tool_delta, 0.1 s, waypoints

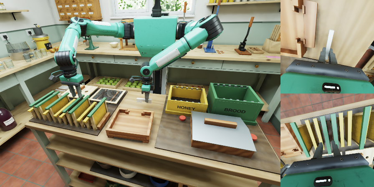R -370 404 662, 0 100 0, -96 0 28, 30. L 25 511 755, 0 100 0, 20 0 98, 11. Camera 587, -2 52 85, 100 4 0

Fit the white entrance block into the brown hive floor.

R500500500 L517453455500501499489
